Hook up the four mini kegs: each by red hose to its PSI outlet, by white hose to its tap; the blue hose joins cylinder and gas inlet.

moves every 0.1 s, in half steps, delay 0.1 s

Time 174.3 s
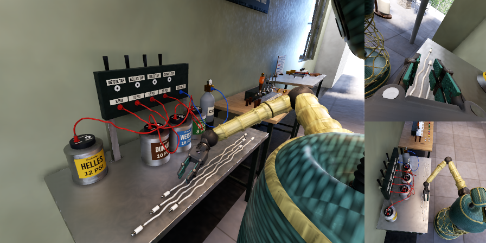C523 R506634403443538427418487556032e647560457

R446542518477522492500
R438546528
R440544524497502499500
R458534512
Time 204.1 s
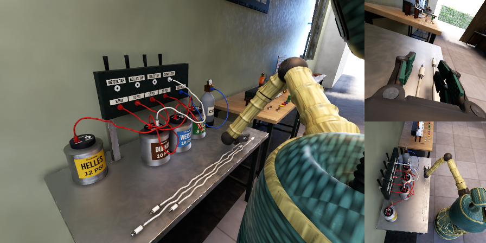C523 R610648525564531570574500433051e627527453

R508522510e504520507
R505520504
R504518503
R501510502
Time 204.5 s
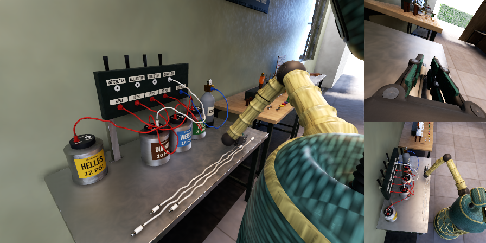C523 R612653528565532569573500432020e627531454

hold
R502502499500500500479
hold
hold
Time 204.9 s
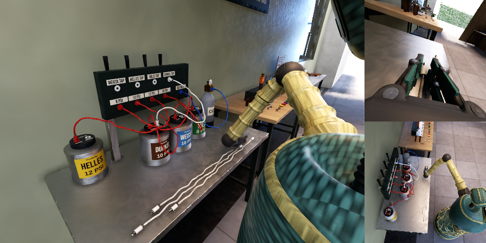C523 R612654528565531570573500432018e626532455

R500502500
hold
hold
R502492499
R504478495e516484491
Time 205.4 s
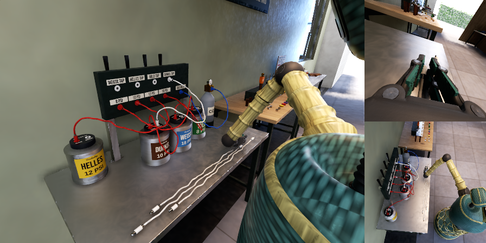C523 R612654528565531570573500432014e626532455

R508456482498502501500e531466481
R510436465495502503500e535444469
R506418458486506508500e508404452
R499404462477512513500e480374435
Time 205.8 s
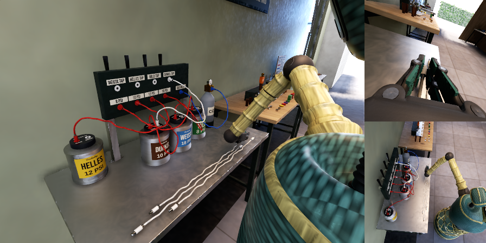C523 R614644523564535568573499432014e631525451

R483388473467522518500
R469378485461530524500e537418434
R463374495461536528500e550450450
R460376502464542529500e539472467
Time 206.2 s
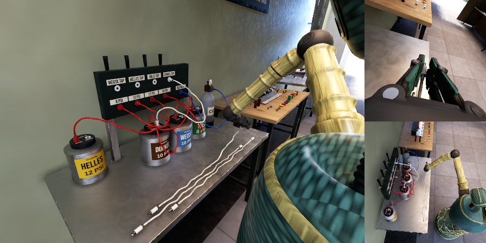C523 R610620519567558546561492422014e633502437

R455372502471546530500e523484480
R454370500479550532500e511488487
R457370501487552535500e508490489
R455374505494556535500e504492491
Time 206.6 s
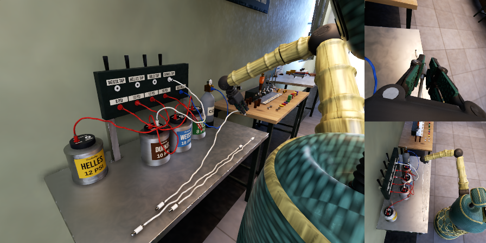C523 R601593519560579512534488407014e640497431

R445388512501556538500e496496497
R430404523507556542500e490500503
R412432539513552543500e481510515
R399456553516550546500e476518522
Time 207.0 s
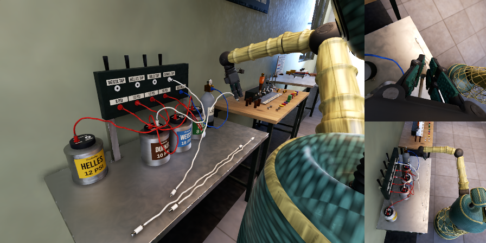C523 R589570523535594494497495400014e639496430

R387472565518546549500e473522526
R382478568519540551500e476526527
R382482568521534550500e481528527
R386490567520530548500
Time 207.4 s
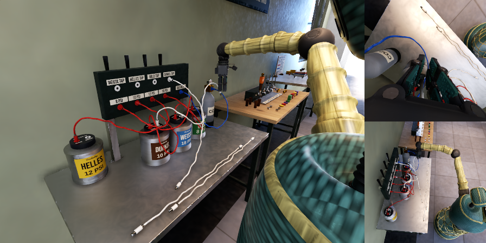C523 R565565537500600501467501406014e633500435

R401514561517524543500
R419544552512516534500
R440576540507508521500
R455594534504504511500
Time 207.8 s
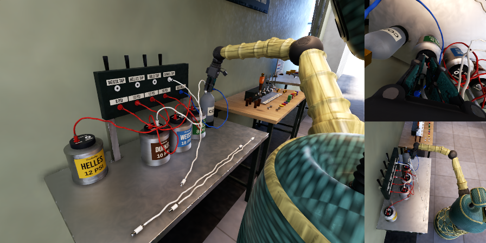C523 R546570549475596513453499412014e628507441

R460586531
R464566529
R470536524e467532523
R477516517
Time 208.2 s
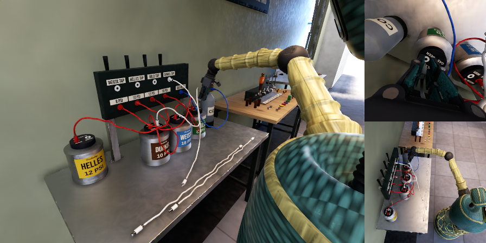C523 R538586556472595514452499412014e621515447

R489504509
hold
hold
hold
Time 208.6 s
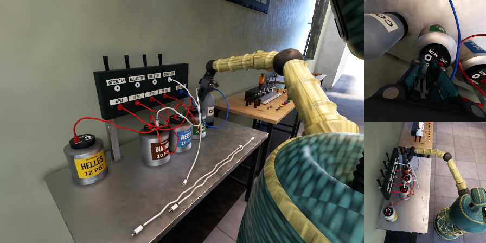C523 R536588558472595514452499412014e618518450

R499498498
hold
hold
R497510495
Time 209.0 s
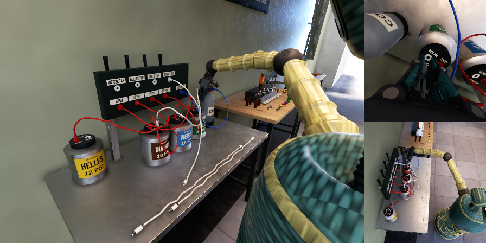C523 R536588558472595514452499412014e618518450

R495522491
R494528489
R494524489
R497520490
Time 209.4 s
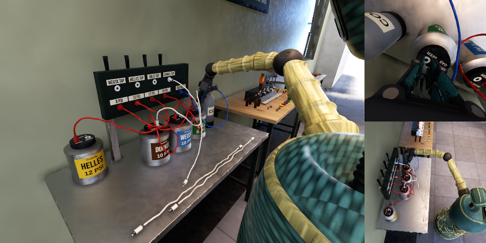C523 R535592557472595514452499412014e618519450

R498516496
R499512498
R499510498
R499508498
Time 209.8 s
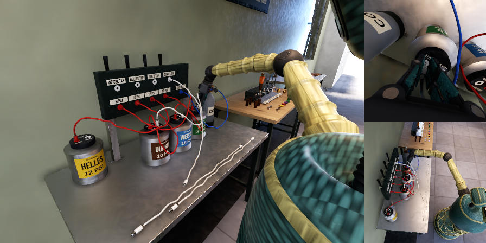C523 R535596556472595514452499412014e619519450

R499508498
R499508498
hold
hold
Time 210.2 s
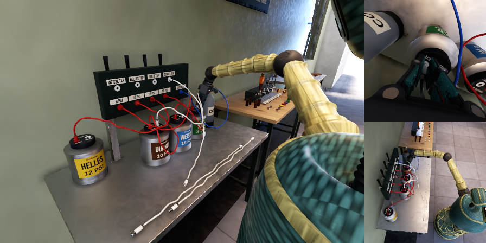C523 R535597556472595515452499412014e619520450

hold
hold
R500516500498500496500
R500528500497500495500
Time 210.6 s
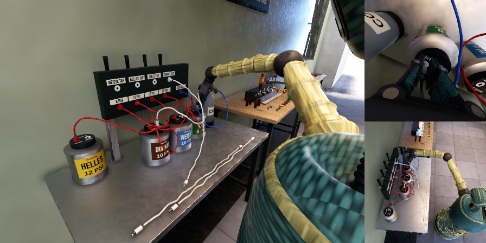C523 R535597556472595515452499412014e619520450

R500536500496500493500
R503538501496500493500
R503544501494500494500
R504542503494500494500
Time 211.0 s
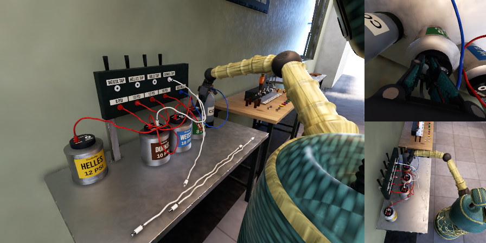C523 R535600556473595514452500412014e617521451

R504544503
hold
hold
hold
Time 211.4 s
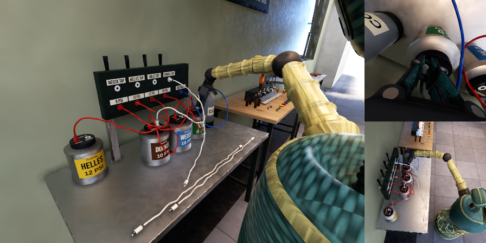C523 R535600556473595515452500412014e618521451

hold
hold
hold
hold
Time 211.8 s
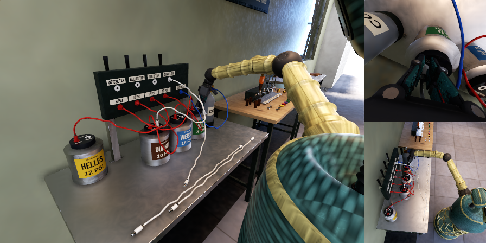C523 R535600556473595515452500412014e618521451

hold
hold
hold
R501526502494500494500
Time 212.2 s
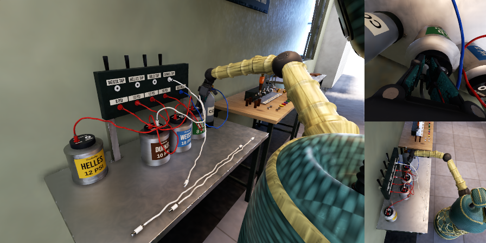C523 R535600556473595515452500412014e618521451

R500512500498500496500
R500502500499500498500
R499496498500500500500
R499494498
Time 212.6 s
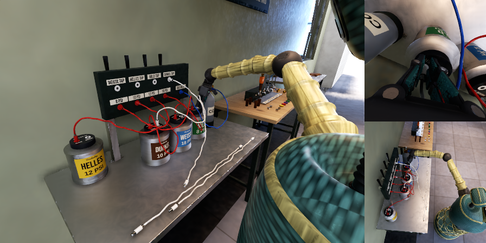C523 R535600556473595514452499412014e618521451

R499494498501500502518
hold
hold
R499500498
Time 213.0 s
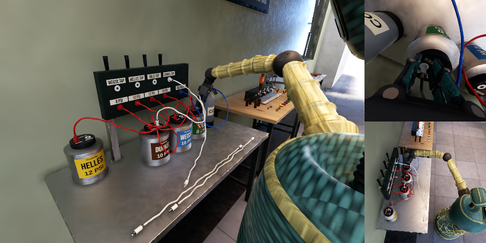C523 R535599556472595515452499412033e618520450

R499500498
R504492495
R510478490e518492495
R517458481e527480487
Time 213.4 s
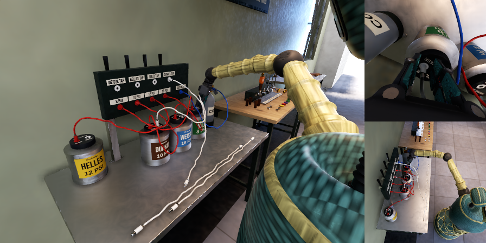C523 R536598555472595514452499412032e619520450

R525438475e534468479
R527416471e537460473
R531398469501500497500e537456468
R531386469e532454466
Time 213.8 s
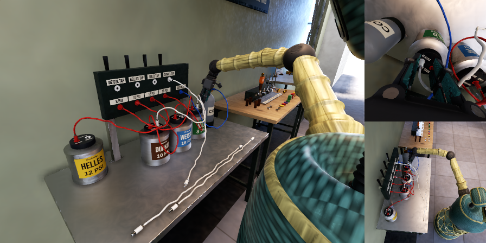C523 R541584550472595515452499412032e626514446

R533386468497502495500e519452464
R544402460492508482500e501446461
R557424446491514466500e483438457
R573452430486522450500e466430450
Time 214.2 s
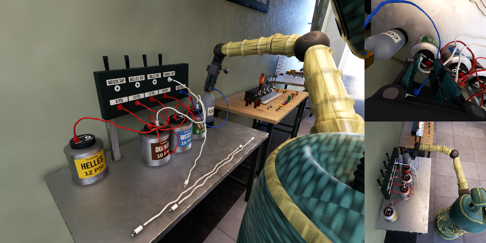C523 R550562542481597513448501414032e631503438

R590472418483532436500e449428448
R598486412485538431500e441430448
R601492410487542432500e443438447
R603492409491542439500e453446448
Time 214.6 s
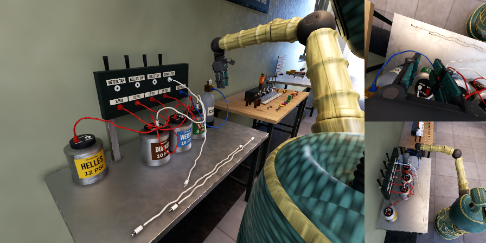C523 R569557525526597502434519428032e623488427

R600492408495542446500e463452450
R591494409499544453500e476458452
R578502409501544461500e482464455
R546516410502542471500e481472465
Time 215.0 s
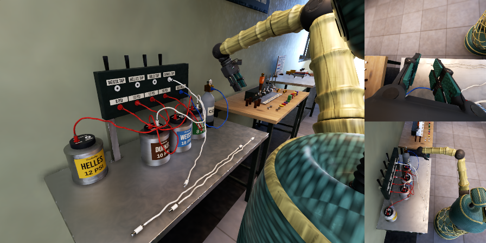C523 R589556505557581486425543450032e617477415

R512534414504540482500e448472465
R472552417504538491500e424476469
R442564420504538498500e434488484
R429572421504538507500e461498496
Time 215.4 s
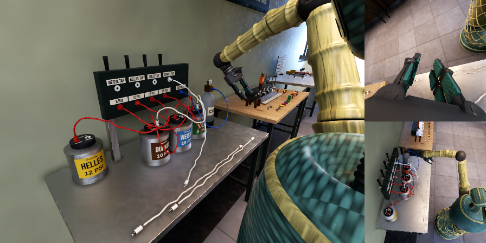C523 R589565487559575471419553473032e608471407

R429578421502538515500e485500502
R425580418500538521500e505502504
R420578416498538526500
R421578418495538532500
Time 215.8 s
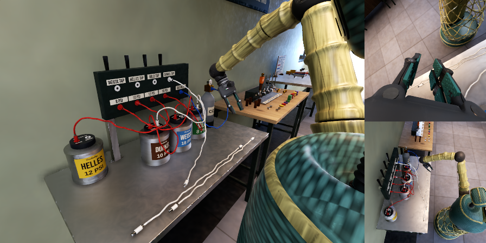C523 R574581470541581459410544497032e603470407

R423576419490538535500
R423578419486538537500e561526532
R421578418485538538500e572536543
R422576417480538538500
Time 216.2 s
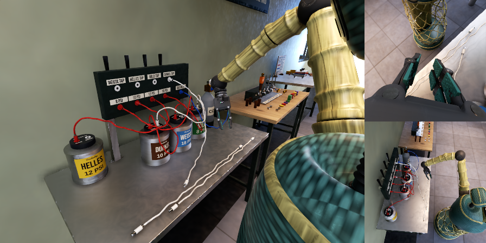C523 R557598453508584446405522520032e611473411

R423574419476536539500
R422576420473536538500
R422574420469536535500
R423574419466536533500e572618593
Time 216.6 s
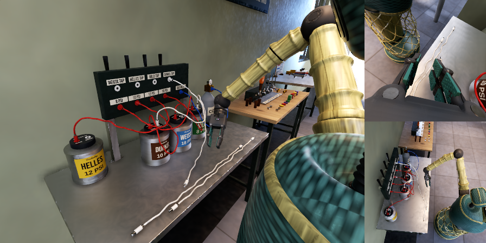C523 R540614436471571435410503543032e624485423

R424574421463534532500e563638598
R429568434464526527500e518624586
R432564446467516523524e460598572
R433560466475498516500e402572559
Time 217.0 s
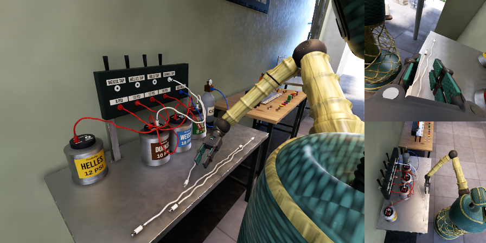C523 R525629421446544428420499560032e633509442

R439558493482480510500e376564548
R448556513488470507500e373562538
R458554523495466503500e379556526
R470544521498470501500
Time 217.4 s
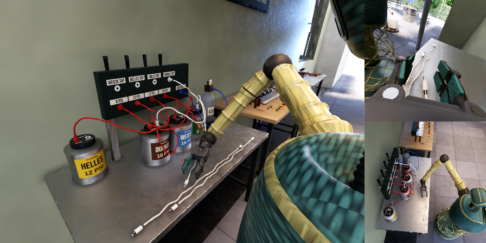C523 R513641421456531416411500546056e609523453

R482532510500482500500
R493520504
hold
hold
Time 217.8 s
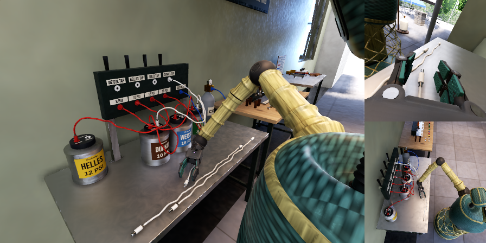C523 R510647423466531411407500536056e595531455

hold
R497508499500490500464
R496516502500482500500
R494522501500486500500
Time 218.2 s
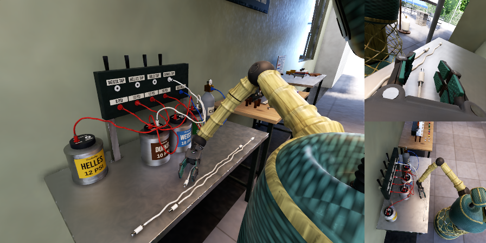C523 R509648423470531410405500531056e594531455

R498522501
R503520501
R500518500502500499476
R499512498
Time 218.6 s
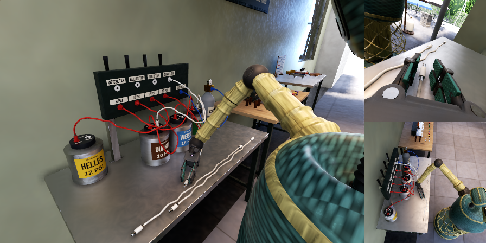C523 R509653424474531409404500528021e589535456

hold
R501504497500500500500
hold
hold
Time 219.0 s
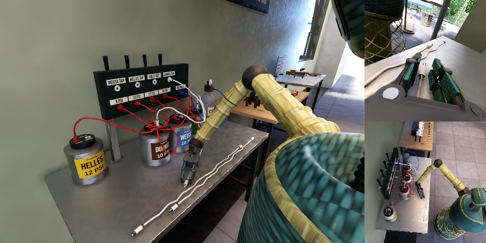C523 R509654424474531408404500527029e588536456

hold
R502502499502500499490
R502502499500500500490
R502502499500500500475
hold
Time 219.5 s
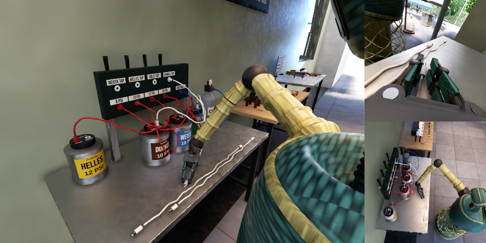C523 R509654424474531409404500527019e588536456

hold
hold
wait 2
R502492499
R504480498500504500500
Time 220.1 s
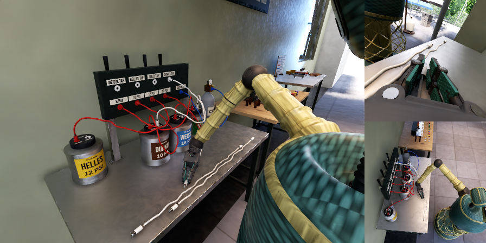C523 R509654424474531408404500527014e588536456

R514466492500514500500
R526458490500526500500
R542456486500542500500
R552454487498554501500
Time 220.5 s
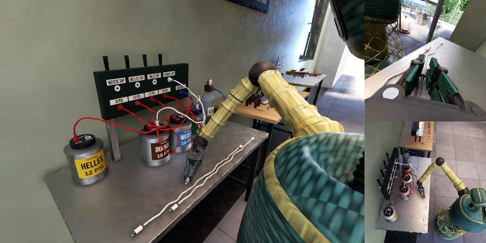C523 R512648422465531412407500537014e598530455

R550440495493556504500
R537424509488552507500
R518404524479544512500
R506388536475536516500
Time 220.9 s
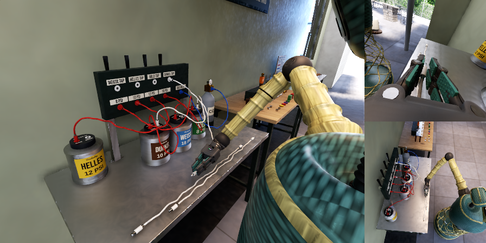C523 R522635422432526431429500570014e635525450

R502378545470530521500
R501376547467524523500
R499372548464520527500
R498372549463518527500
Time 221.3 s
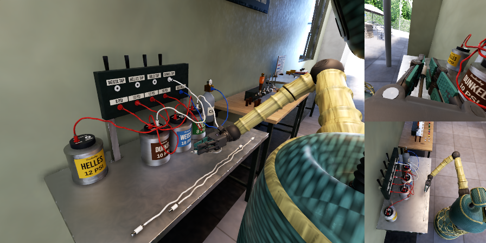C523 R523610431416503446447508584014e660529443

R498372549462512526500
R497372548462508526500
R497374548461506524500
R499374548459504520500
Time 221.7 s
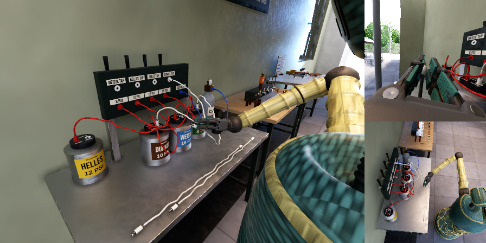C523 R523582441413474458452522585014e673536438

R498378549459502516500
R492384552459504509500e509488488
R478404563462506498500e497472490
R460428572465510490500e480462497
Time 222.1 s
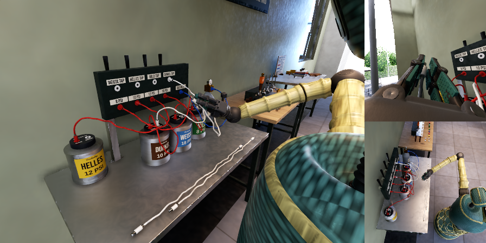C523 R523557452416453471451541577014e677537436

R441460587466516480500e460446502
R423484597467522470500e445430500
R415496602471530459500e434416493
R413500603476538452500e424400483
